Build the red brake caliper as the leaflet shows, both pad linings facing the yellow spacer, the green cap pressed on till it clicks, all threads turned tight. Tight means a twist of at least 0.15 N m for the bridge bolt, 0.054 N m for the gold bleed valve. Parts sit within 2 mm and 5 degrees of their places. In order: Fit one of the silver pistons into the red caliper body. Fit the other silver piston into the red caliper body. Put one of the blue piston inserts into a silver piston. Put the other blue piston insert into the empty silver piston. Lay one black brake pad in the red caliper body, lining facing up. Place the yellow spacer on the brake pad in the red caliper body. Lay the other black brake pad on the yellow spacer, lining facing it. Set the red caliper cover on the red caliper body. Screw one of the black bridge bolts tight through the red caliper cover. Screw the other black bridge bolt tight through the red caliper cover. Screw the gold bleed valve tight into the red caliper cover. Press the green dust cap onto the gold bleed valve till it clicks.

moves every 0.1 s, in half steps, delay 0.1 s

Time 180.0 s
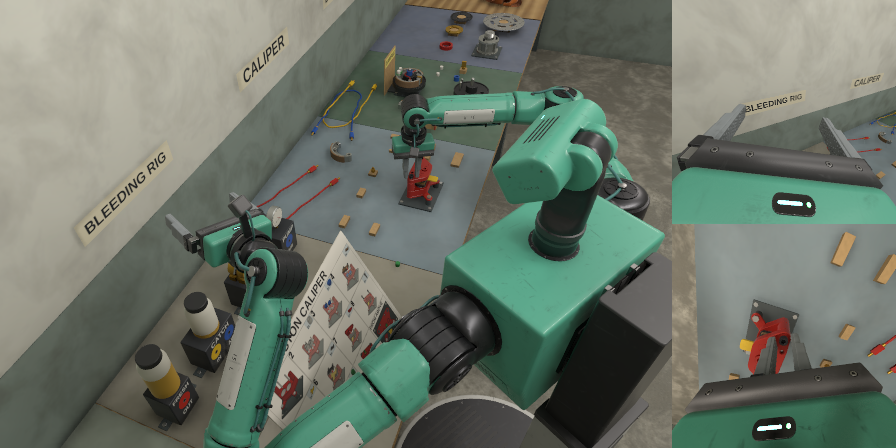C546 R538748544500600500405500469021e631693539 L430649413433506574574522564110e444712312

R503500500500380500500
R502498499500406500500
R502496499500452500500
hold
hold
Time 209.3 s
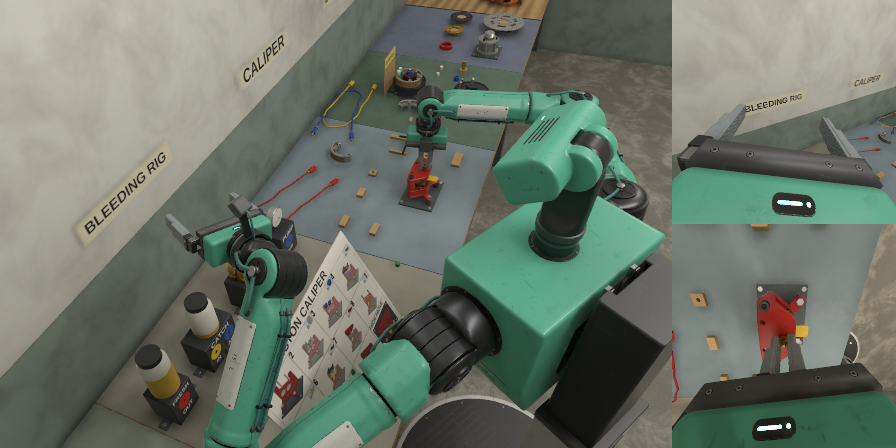C546 R548747553500600499590500457011e641696538 L431649413433506574574522564110e444712312

R503498500500622500500
R503498500500614500500
R503498500500572500500
R503498500500526500500
hold
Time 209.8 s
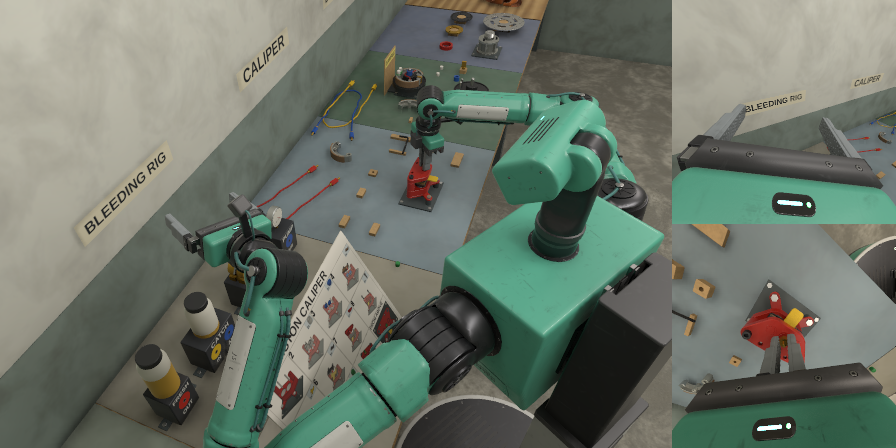C546 R548747553500600500535500406011e641697538 L430649413433506574574522564110e444712312

hold
R503498500500500500510
hold
hold
hold
R503500497500474500500
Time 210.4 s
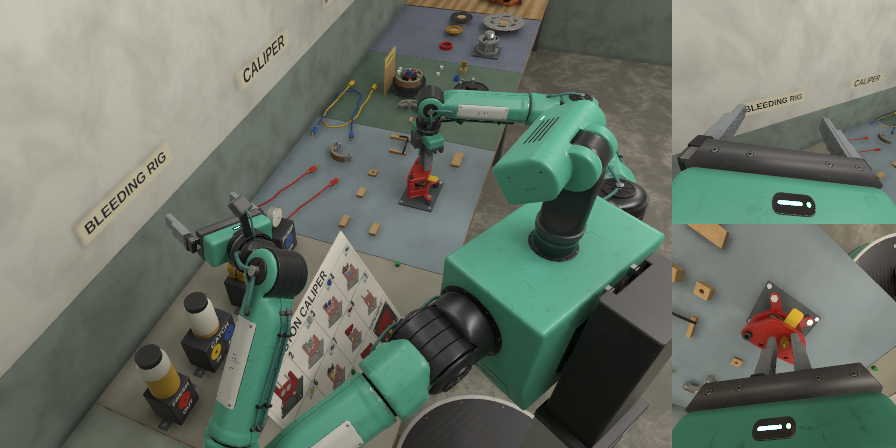C546 R548747554500600500535500406021e641697538 L431648413433506574574522564110e444712312

R503500497500428500500e496494501
R502498499500394500500
R502496499500382500500
R502498499500382500500
R503498500501382502500
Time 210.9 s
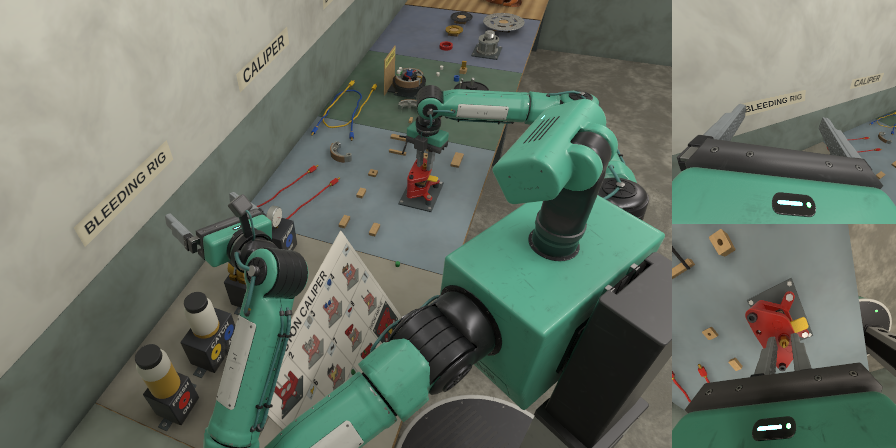C546 R548747553500600499591499458021e641696538 L431649413433506574574522564110e444712312

R503500500501380502500e498490501
R502500499500380500500
R502498499500380500500
R502498499500380500500
R502498499500382500500
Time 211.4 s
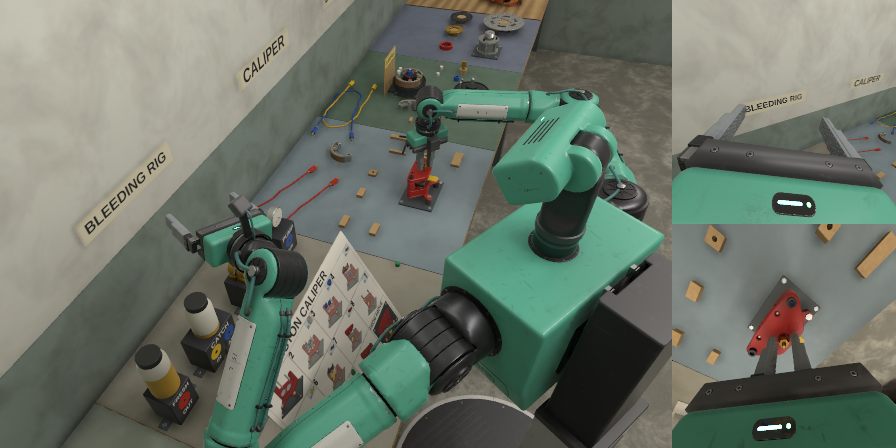C546 R548747554501600500579500561021e641695538 L430649413433506574574522564110e444711312

R502498499500382500500
R502498499500382500500
R503498497498380501500
R503498497498382501500e500494500
R503498500501382502500
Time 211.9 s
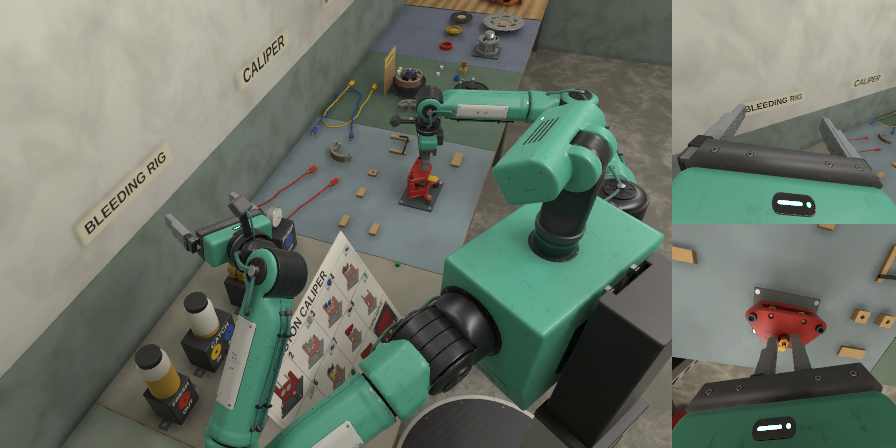C546 R548747553500600500483500598021e641694538 L431649413433506574574522564110e444712312

R503498500501380502500
R502500499500380500500
R502498499500382500500
R502498499500382500500
R502498499500382500500e496494501
